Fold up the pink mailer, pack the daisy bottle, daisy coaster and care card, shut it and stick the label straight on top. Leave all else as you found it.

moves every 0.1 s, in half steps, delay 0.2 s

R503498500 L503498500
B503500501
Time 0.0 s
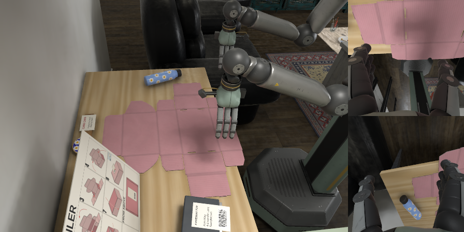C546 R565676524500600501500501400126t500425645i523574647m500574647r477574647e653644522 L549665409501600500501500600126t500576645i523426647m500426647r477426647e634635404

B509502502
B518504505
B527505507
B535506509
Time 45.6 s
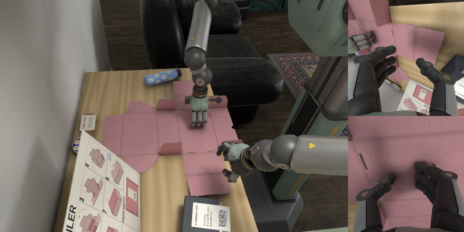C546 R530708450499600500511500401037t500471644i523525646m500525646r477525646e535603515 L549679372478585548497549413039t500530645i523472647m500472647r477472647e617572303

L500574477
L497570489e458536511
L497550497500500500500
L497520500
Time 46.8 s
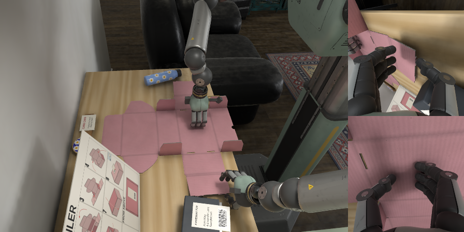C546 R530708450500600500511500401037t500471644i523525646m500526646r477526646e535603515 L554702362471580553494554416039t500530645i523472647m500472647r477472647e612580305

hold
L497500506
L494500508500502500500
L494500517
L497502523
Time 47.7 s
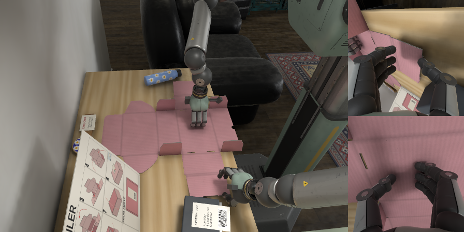C546 R530708450499600500511500401037t500471644i523525646m500525646r477525646e535603515 L553702365472580553493553416043t500533645i523472647m500472647r477472647e611581306

Lt500493499
L500498497
L501496487503500497500t500492499
L504498490501500484500t500493499
L507498496501500470500t500499500
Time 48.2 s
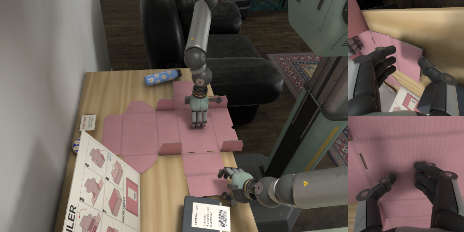C546 R530708450499600500511500401037t500471644i523525646m500525646r477525646e535603515 L553702365472580553493553416042t500532645i523472647m500472647r477472647e611581305

L506498500504500465500t500502500
L504498504503500466500
L501500513501500479500
L501502521
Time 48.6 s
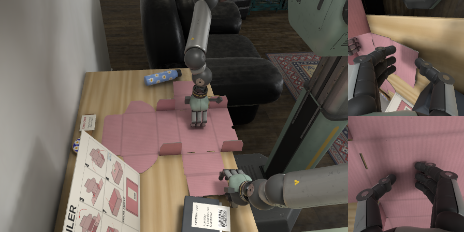C546 R530708450499600500511500401037t500471644i523525646m500526646r477526646e535603515 L554702363487582555503556417037t500527644i523472647m500472647r477472647e607581306

L501500516
L501498510
Lt500498500
Lt500497500
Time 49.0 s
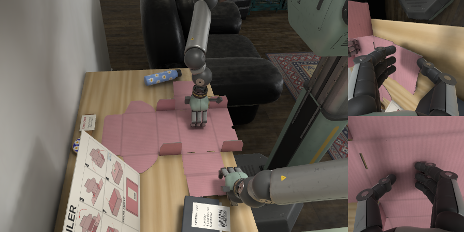C546 R530708450499600500511500401037t500471644i523525646m500526646r477525646e535603515 L555702366494583556509556418042t500532645i523472647m500472647r477472647e603582307

hold
L500498508t500496500
L499496513t500495500
L499484516500502500500t500494500
L499470518t500492499
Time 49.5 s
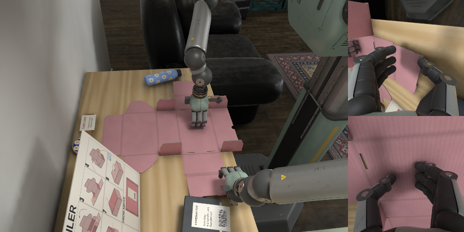C546 R530708450499600500511500401037t500471644i523525646m500526646r477525646e535603515 L554702366494583555509556417043t500533645i523472647m500472647r477472647e603582307

L497462523
L497458528t500490498
L497460537t500489498
L497464542t500489498
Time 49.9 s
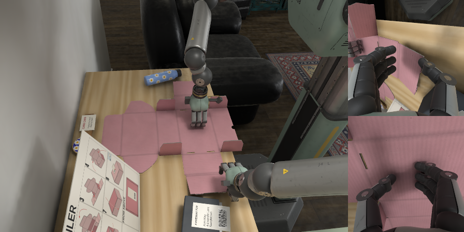C546 R530708450499600500511500401037t500471644i523525646m500525646r477525646e535603515 L554697367495584554509554417044t500534646i523472647m500472647r477472647e604580306

L496466550t500489498
L496472552t500489498
L496480555e482500504
L496488552t500495500
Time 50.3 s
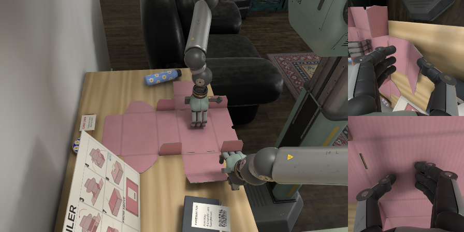C546 R530708450499600500511500401037t500471644i523525646m500525646r477525646e535603515 L554688373495584553509554416040t500530644i523472647m500472647r477472647e606577306

L497494534t500500501
Lt500503502
Lt500506502
Lt500507501
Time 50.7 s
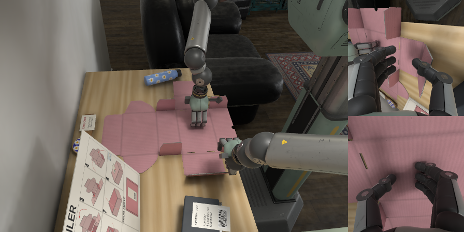C546 R530708450500600500511500401037t500471644i523526646m500526646r477526646e535603515 L553684383495584555508555417031t500521643i523472647m500472647r477472647e602577306

Lt500506501
hold
L501500501
hold
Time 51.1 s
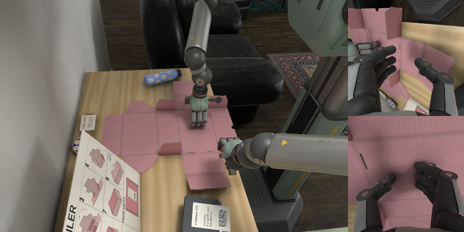C546 R530708450499600500511500401037t500471644i523526646m500526646r477526646e535603515 L553684383495583555508556417037t500527645i523472647m500472647r477472647e603577306

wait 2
R504520504 L487468501494500497500
R504522504 L470442504489502492500
L446460517482504487500
R504524504 L428494533476506482500
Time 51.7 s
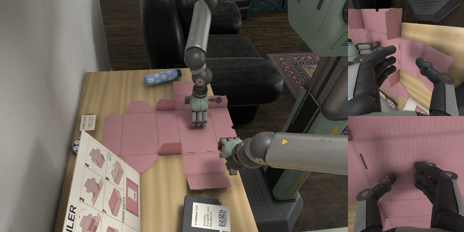C546 R530708450499600500511500401037t500471644i523525646m500526646r477526646e535603515 L552682383495584554509554417039t500529645i523472647m500472647r477472647e602577306

L417506541472506480500
L419508541469504480500e361504588
L421510540470504482500e366496603
L421510540472506480500
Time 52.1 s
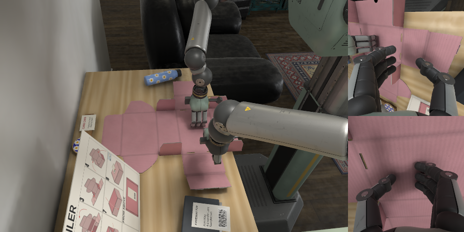C546 R530708450500600500511500401037t500471644i523525646m500525646r477525646e535603515 L538678388508591540511539409039t500529645i523472647m500472647r477472647e580577316

L422510538472506480500
L425512538472506480500e404494653
L432524537475504483500e421496664
L439536533479504487500e442512668
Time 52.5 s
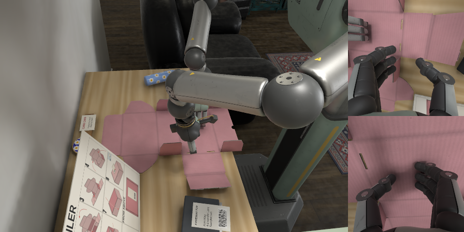C546 R530708450499600500511500401037t500471644i523525646m500525646r477525646e535603515 L521680395524595519512517402039t500529645i523472647m500472647r477472647e553577341

L456550521486502494500e472532633
L473558513493502499500e496546598
L484564504
L490562501
